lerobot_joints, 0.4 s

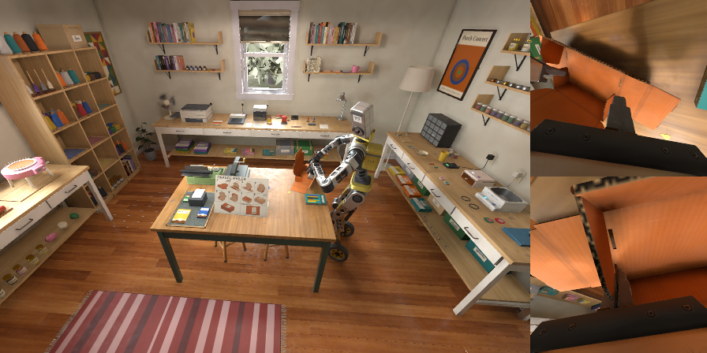R joints 54 38 -87 104 28 -68 74, 471 -126 32, 50 3 -87, -7 100 0, 2. L joints 45 60 -69 127 57 -58 70, 375 139 111, 29 -40 -87, -3 91 -42, 0. Torso joints 433. Base. Camera -3 1769 1234, 37 -74 -56, -89 -45 0
{"right_j1.pos": 54.0, "right_j2.pos": 37.5, "right_j3.pos": -87.3, "right_j4.pos": 103.6, "right_j5.pos": 28.2, "right_j6.pos": -67.8, "right_j7.pos": 73.7, "right_grip.pos": 2, "left_j1.pos": 44.8, "left_j2.pos": 60.0, "left_j3.pos": -69.0, "left_j4.pos": 126.8, "left_j5.pos": 56.5, "left_j6.pos": -58.4, "left_j7.pos": 70.0, "left_grip.pos": 0, "t1.pos": 432.5, "forward.pos": 0.0, "left.pos": 0.0, "turn_left.pos": 0.0}

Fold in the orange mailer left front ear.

{"right_j1.pos": 53.6, "right_j2.pos": 37.1, "right_j3.pos": -87.7, "right_j4.pos": 102.4, "right_j5.pos": 28.6, "right_j6.pos": -67.2, "right_j7.pos": 73.2, "right_grip.pos": 3, "left_j1.pos": 38.5, "left_j2.pos": 62.8, "left_j3.pos": -74.3, "left_j4.pos": 133.0, "left_j5.pos": 52.5, "left_j6.pos": -61.5, "left_j7.pos": 72.5, "left_grip.pos": 0, "t1.pos": 432.5, "forward.pos": 0.0, "left.pos": 0.0, "turn_left.pos": 0.0}
